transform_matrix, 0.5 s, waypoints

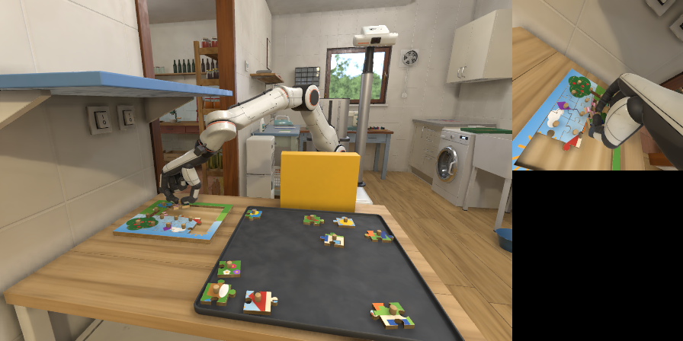R 594 -519 58, 1 -4 -100, -6 -100 4, 0, tips 25 51 154, 26 78 156, 9 64 89, -15 61 79, -31 59 72. Base. Camera 1303 -128 377, -95 -18 -26, -19 98 -1
matrix: 0.998 -0.065 0.007 0.594 -0.065 -0.997 -0.044 -0.519 0.010 0.043 -0.999 0.058; gripper: 0.000; thumb: 0.025 0.051 0.154; index: 0.026 0.078 0.156; middle: 0.009 0.064 0.089; ring: -0.015 0.061 0.079; little: -0.031 0.059 0.072
base: 0.000 0.000 0.000

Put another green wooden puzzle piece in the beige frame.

matrix: 0.840 -0.542 -0.032 0.573 -0.543 -0.838 -0.044 -0.566 -0.003 0.054 -0.999 0.048; thumb: 0.026 0.058 0.151; index: 0.027 0.072 0.153; little: -0.030 0.059 0.073
